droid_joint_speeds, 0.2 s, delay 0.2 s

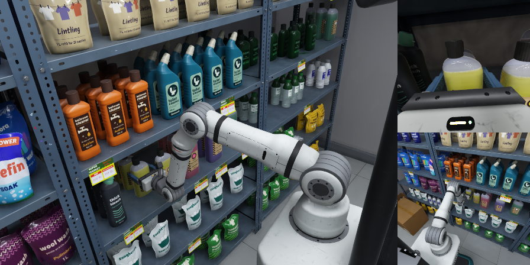R joints -5 72 91 14 -73 -4, 814 11 133, 99 -15 -1, -15 -99 0, 83. Torso joints 592. Base. Camera -80 721 921, 54 -69 -49, -81 -58 -6

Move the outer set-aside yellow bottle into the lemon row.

[0.01, 0.10, -0.13, 0.00, 0.02, -0.02, 0.33, 0.000, 0.000, 0.000, 0.00]
